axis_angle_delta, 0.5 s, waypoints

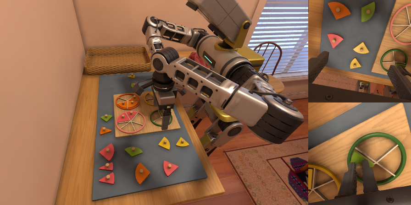R 319 38 900, -1 0 -100, 23 97 -1, 11. L 400 238 1077, 0 0 -100, 0 -100 0, 110. Base. Camera 531 640 1497, -19 -73 -66, -97 22 4

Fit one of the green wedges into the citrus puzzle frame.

right position: 0.0 0.0 -1.2; rotation: -0.31 -0.67 -0.67 0.2; gripper: 0.0
left position: 0.0 0.0 0.0
base: 0.0 0.0 0.0
